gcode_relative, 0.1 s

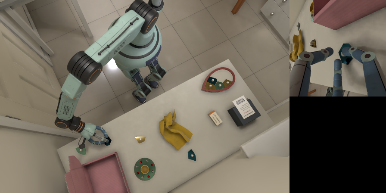R 157 -554 800, 77 15 -62, -61 -13 -78, 22, tips 0 -19 147, 17 9 146, -16 10 146. Base. Camera 364 -456 1933, -16 20 -97, 78 63 0

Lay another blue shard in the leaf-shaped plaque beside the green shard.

G91 G1 X3.0 Y-0.1 Z-4.0
